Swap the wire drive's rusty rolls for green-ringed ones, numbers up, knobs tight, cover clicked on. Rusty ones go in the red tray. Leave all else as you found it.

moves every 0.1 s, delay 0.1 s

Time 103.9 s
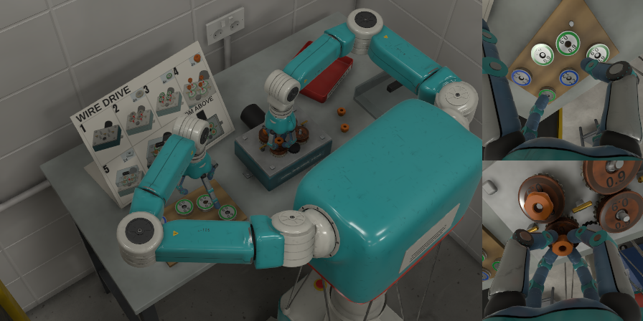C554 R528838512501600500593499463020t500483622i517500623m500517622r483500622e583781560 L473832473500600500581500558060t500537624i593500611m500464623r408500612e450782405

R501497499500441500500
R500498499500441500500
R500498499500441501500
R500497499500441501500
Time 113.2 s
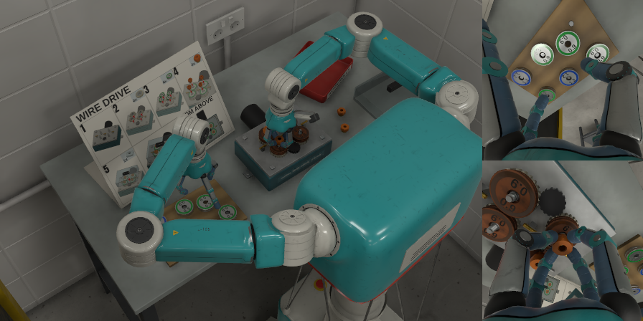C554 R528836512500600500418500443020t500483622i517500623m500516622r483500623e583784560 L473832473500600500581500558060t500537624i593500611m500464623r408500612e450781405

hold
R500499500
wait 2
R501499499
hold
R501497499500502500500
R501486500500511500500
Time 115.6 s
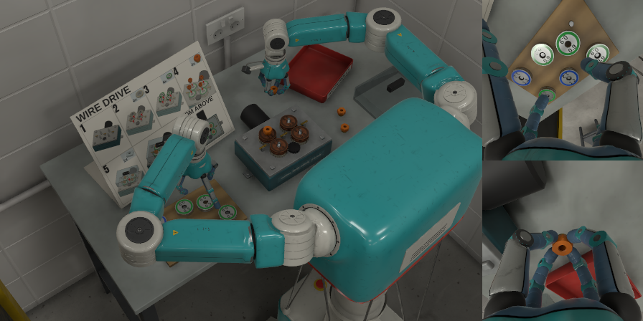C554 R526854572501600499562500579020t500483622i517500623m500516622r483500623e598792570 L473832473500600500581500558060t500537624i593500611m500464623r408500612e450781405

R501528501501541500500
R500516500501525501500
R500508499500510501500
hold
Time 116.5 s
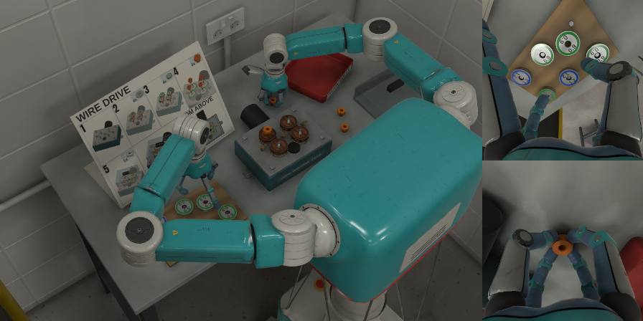C554 R526863572500600500588500548023t500482623i518500623m500518623r482500623e598796569 L473832473500600500581500558060t500537624i593500611m500464623r408500612e450781405

Rt500497500i503500500m500503500r497500500
Rt500496500i503500500m500503500r496500500
Rt500495500i506500500m500506500r494500500
hold
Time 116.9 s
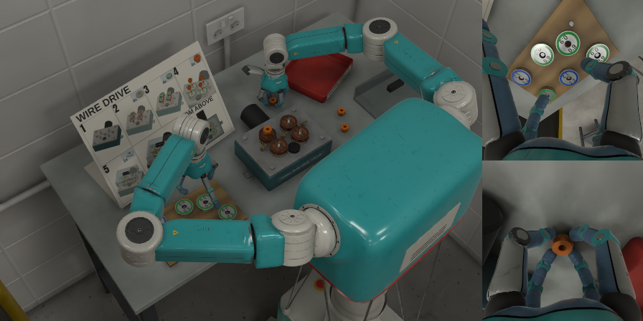C554 R526863572500600500588500548031t500477623i522500623m500521623r478500623e598797569 L473832473500600500581500558060t500537624i593500611m500464623r408500612e450781405

Rr497500500
hold
hold
R501497499
R501493499
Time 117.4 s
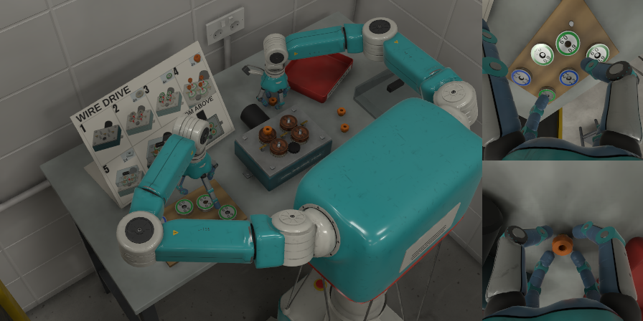C554 R526863572500600500588500548036t500475623i525500623m500525623r475500623e598796569 L473832473500600500581500558060t500537624i593500611m500464623r408500612e450781405

R501482500500502500500
R500471499500507500500
R500460496500522500500e500476502
R500451492500538500500
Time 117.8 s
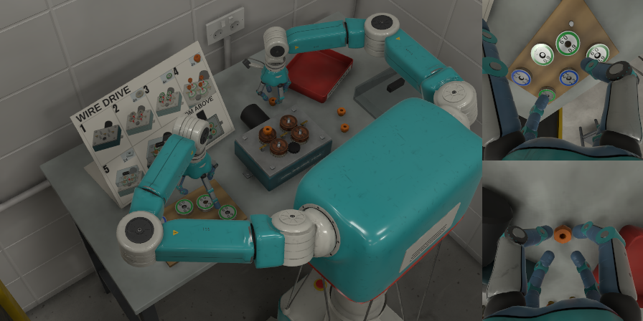C554 R526852572500600500594500535037t500475623i525500623m500525623r475500623e598790570 L473832473500600500581500558060t500537624i593500611m500464623r408500612e450781405

R499449485499546500500
R498453477499548500500
R497463467500548499500
R496471458500549499500
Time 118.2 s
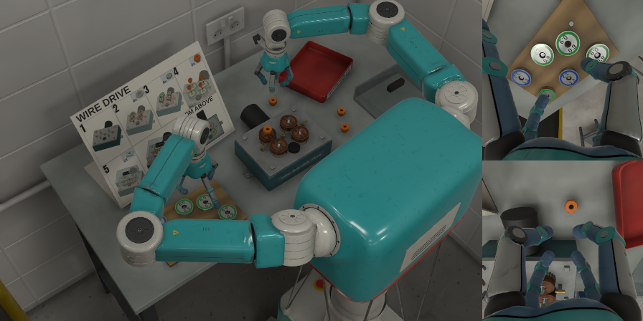C554 R525833562500600500594500467037t500475623i525500623m500525623r475500623e598779569 L473832473500600500581500558060t500537624i593500611m500464623r408500612e450781405

R495482452499548500500
R495490449499549500500
R495496447499549499500
R494498447500549499500
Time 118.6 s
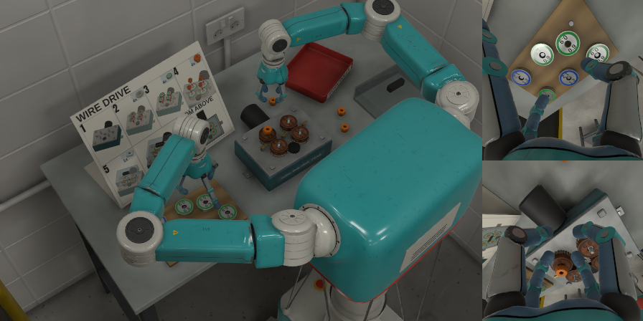C554 R522828541500600500550500413037t500475623i525500623m500525623r475500623e591775565 L473832473500600500581500558060t500537624i593500611m500464623r408500612e450781405

R494502448500549500500
R495507453500548500500
R497514469499548500500
R499519486499547500500
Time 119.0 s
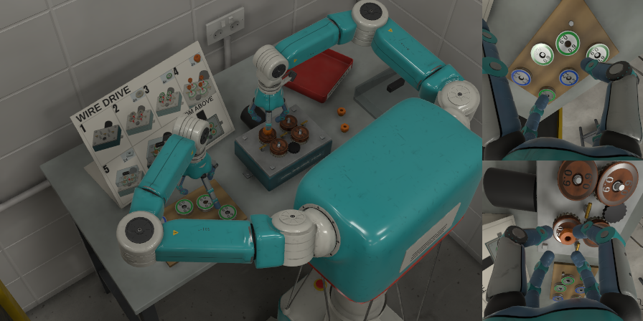C554 R520832523500600500481500402037t500475623i525500623m500525623r475500623e583774559 L473832473500600500581500558060t500537624i593500611m500464623r408500612e450781405

R501518497499540500500
R501512500500530500500
R500505500500516500500
R500501499500506500500
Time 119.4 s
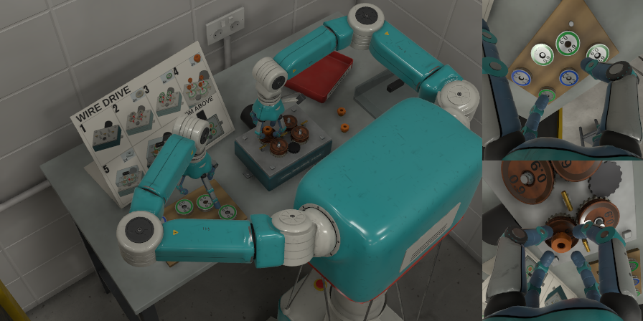C554 R520838522500600500441500419037t500475623i525500623m500525623r475500623e582776559 L473832473500600500581500558060t500537624i593500611m500464623r408500612e450781405

hold
hold
R501499499500499500500t500504500i496500500m500497500r504500500
R501499500500496500500i495500500m500496500r505500500
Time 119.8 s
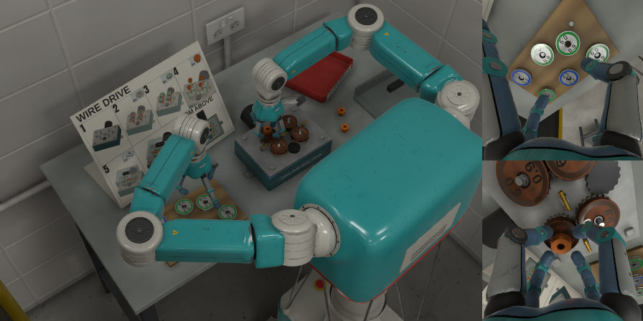C554 R520838522500600500440500420035t500476623i525500623m500525623r476500623e582776559 L473832473500600500581500558060t500537624i593500611m500464623r408500612e450781405

R501499500500488500500t500504500i495500500m500496500r505500500
R500499500500477501500t500504500i495500500m500496500r505500500
R500499499500462501500t500504500i495500500m500496500r505500500
R501499499500449500500t500499500i495500500m500496500r505500500
